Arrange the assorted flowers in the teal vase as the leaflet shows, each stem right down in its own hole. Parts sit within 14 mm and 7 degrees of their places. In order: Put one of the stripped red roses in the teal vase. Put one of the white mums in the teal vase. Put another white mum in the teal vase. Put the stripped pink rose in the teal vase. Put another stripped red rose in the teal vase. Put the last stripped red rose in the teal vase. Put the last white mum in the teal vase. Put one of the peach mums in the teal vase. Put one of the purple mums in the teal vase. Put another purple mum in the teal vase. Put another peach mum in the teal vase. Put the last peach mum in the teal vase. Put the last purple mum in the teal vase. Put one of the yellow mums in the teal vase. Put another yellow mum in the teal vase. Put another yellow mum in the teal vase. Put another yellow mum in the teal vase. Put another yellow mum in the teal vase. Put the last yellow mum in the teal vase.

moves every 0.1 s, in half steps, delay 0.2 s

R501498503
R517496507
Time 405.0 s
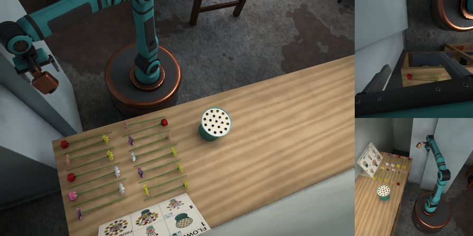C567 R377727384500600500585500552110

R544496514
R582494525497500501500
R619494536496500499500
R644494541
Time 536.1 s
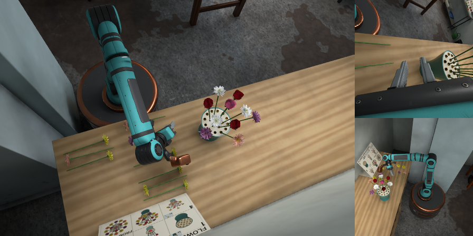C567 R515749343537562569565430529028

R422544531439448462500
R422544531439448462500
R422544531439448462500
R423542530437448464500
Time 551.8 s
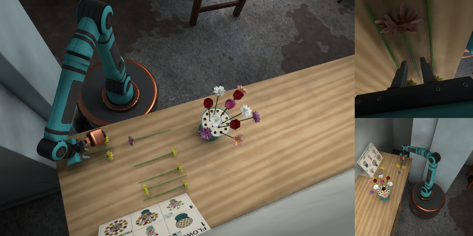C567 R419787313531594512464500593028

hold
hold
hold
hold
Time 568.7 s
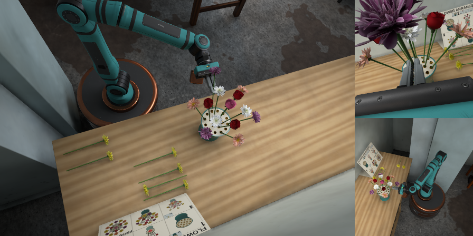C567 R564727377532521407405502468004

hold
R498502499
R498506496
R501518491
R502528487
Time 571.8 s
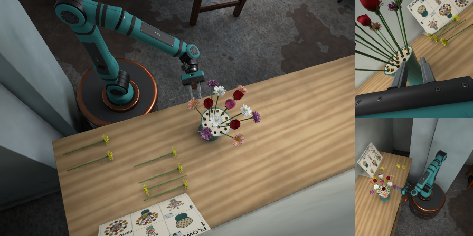C567 R545749377515520403410543495028

R388526479514550427500
R388528479513550429500
R391528478511550428500
R391528478511550428500
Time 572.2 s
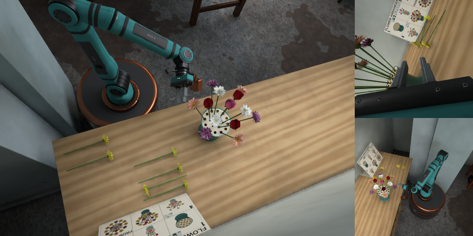C567 R527753373498526403438575522028

R394528478510550429500
R396528479510552429500
R401528478508554428500
R406528478507554430500
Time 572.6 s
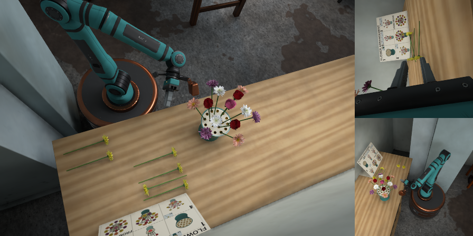C567 R509758369483536408481590539028

R411528477506556431500
R418528475508556432500
R434524469508558435500
R447520464509562438500
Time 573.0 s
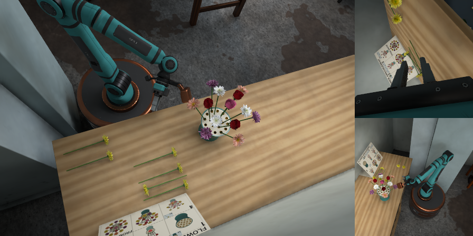C567 R495763366474547416525588542028

R467514456509564441500
R485508448510568444500
R499504441512568448500
R510502436513570450500
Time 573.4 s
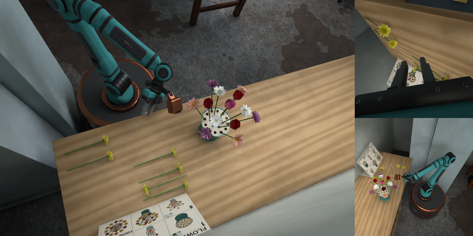C567 R485767359467564431571566527028

R518500432514570451500
R526498431514572451500
R533498428513574453500
R538500427512574455500
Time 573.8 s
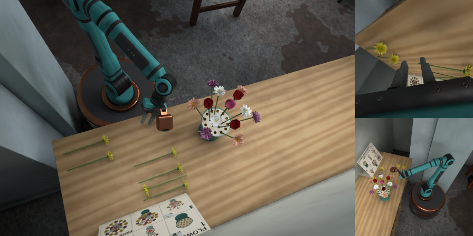C567 R487768348464579451591540498028

R543500428512574457500
R547500425512576457500
R551502426514576459500
R554504425514576459500
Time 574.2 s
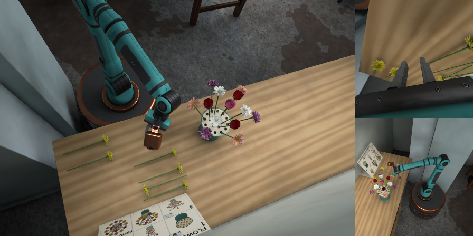C567 R493768338469590470591520465028

R557506425513576460500
R556506427513576460500
R552510432512572465500
R545514441512562469500
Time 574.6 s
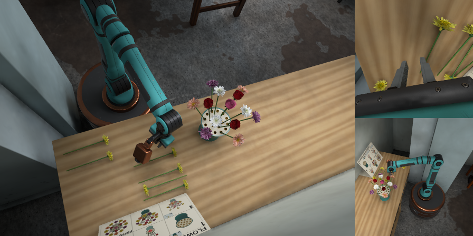C567 R503769324484598490567503426028

R534524458509544477500
R522532476505528486500
R510526490
hold
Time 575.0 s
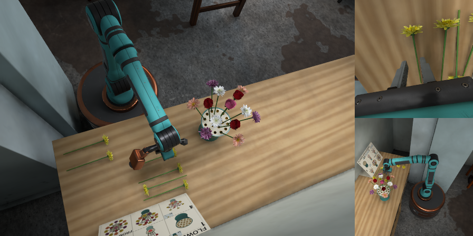C567 R510772315499600500539500408028

hold
hold
hold
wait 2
R501498503
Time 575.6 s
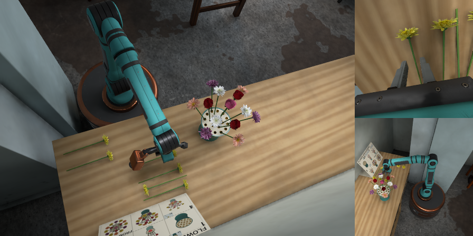C567 R511775314501600500535500406028

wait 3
R499514502501500498500
R501532503
R499552502
R499562502
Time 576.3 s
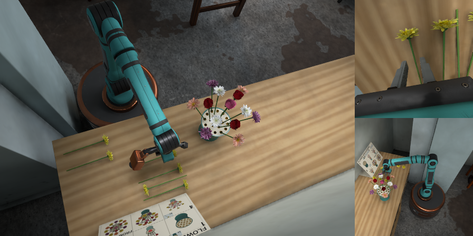C567 R511775314501600500535500406028

R499560502
R501552503
R501536503
R499520502
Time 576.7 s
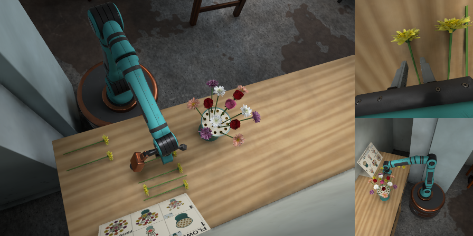C567 R511783314501600501535500406028

R499510502
hold
hold
hold
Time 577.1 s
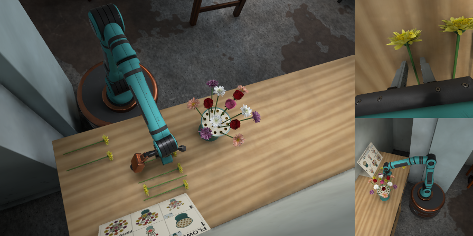C567 R511790314501600501535500406028

hold
R499498502500500500478
hold
hold
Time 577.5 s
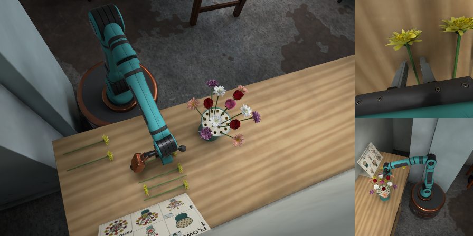C567 R511790314501600500535500406025

hold
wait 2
R499470502
R503440499501500498500
R523404494512500486500
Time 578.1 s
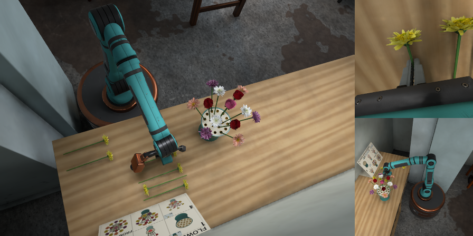C567 R511790314501600501535500406004

R548382487529500472500
R574372478545500456500
R591372473555498445500
R601374470559498439500
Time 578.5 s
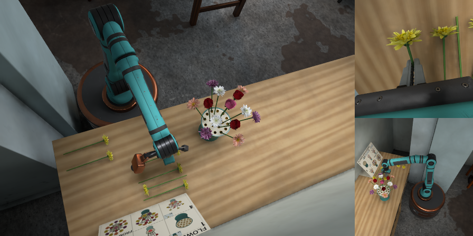C567 R514778313507600506535503406004

R604376470562498436500
R603378471560498434500
R602378476561496433500
R601378485561496433500
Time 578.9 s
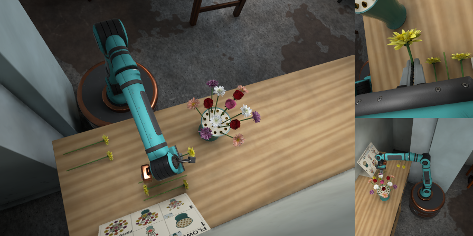C567 R532755308540583539540523411004

R599378493559496432500
R596378506558494431500
R594380519556494429500
R588388534556492427500
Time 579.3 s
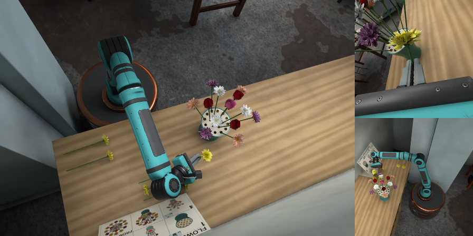C567 R548736305563547562552533422004

R580398546553492427500
R568416559547494433500
R557434566540496442500
R539468563528498459500
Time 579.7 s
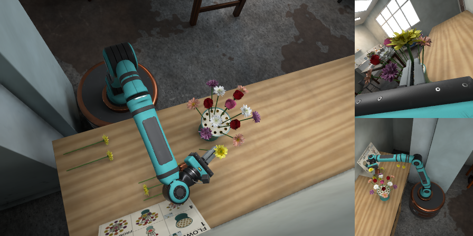C567 R562719311569500572569531434004

R525496551517498475500
R512510532
R505508518503500495500
hold
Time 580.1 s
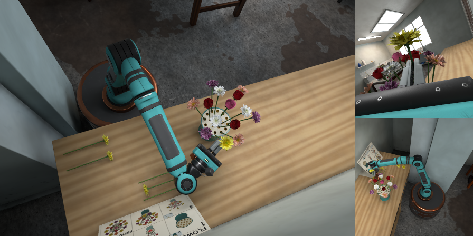C567 R569714320565474571576524439004

hold
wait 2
R501502503
R501510506502500501500
R502520511
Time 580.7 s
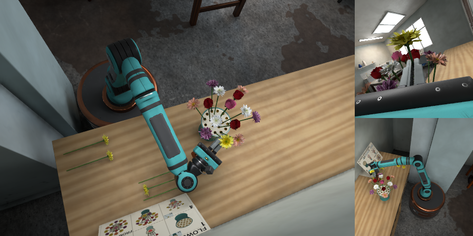C567 R569715321565472571576524440004

R502530518
R502544526
R503554531
R504558532
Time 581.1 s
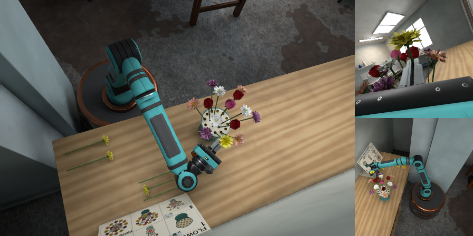C567 R570718323565472570576524440004

R504554529
R503542524
R500528517
R499514512
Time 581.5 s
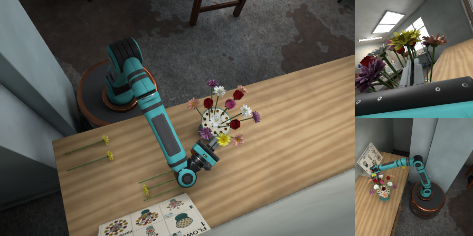C567 R571727327565472570576524440004

R498506506
hold
hold
hold
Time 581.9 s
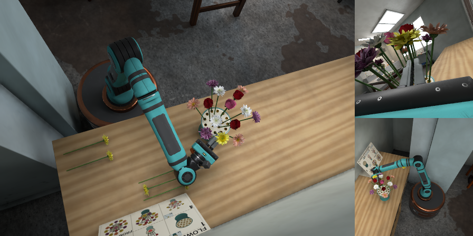C567 R571731329565472570576524440004

hold
R499496502500500500524
hold
hold
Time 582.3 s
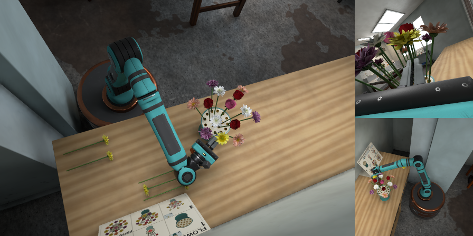C567 R571731329565472571576524440004

R499498502
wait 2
R483506486
R468512468497500501500
R461512454488498511500
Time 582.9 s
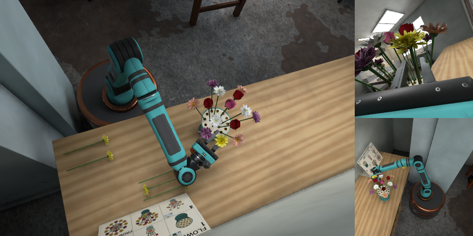C567 R571731329565472571576525440028

R465504449475496522500
R469502450464494534500
R471506453456494543500
R470518452450494551500
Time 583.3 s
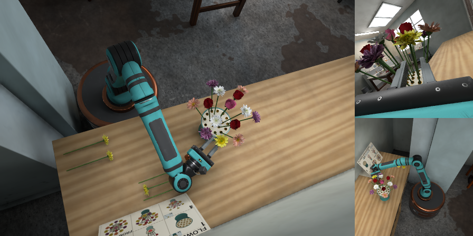C567 R566733323566479572575525439028

R466528450445496559500
R464540446442498562500
R462550442441500564500
R459558440443502565500
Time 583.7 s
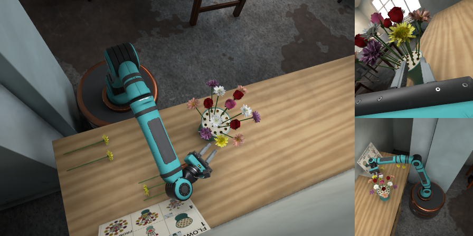C567 R560737314562522575569528434028

R456562440442504567500
R456562440443504568500
R453562441443504568500
R453562438443504568500
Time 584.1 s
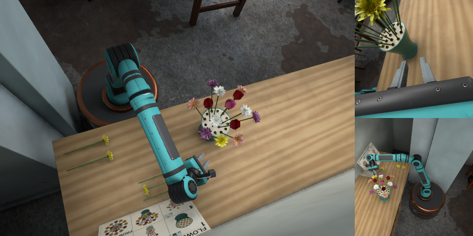C567 R554746304547565560558529424028

R451560437442504567500
R450558439441504568500
R450556439441504568500
R450554439442504567500
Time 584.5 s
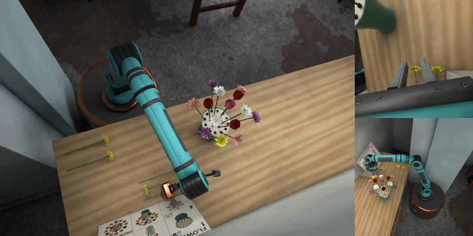C567 R546757293517592534545523414028

R450554439443504565500
R451552444446502560500
R454552451454502553500
R460552463465500539500
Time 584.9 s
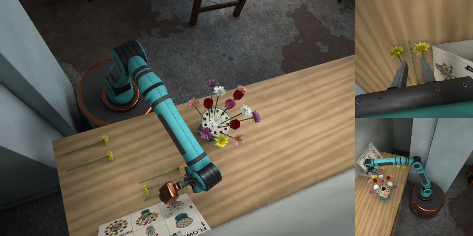C567 R538766283481598503537510407028

R468550476478500524500
R479536488
hold
R494504501499500502500
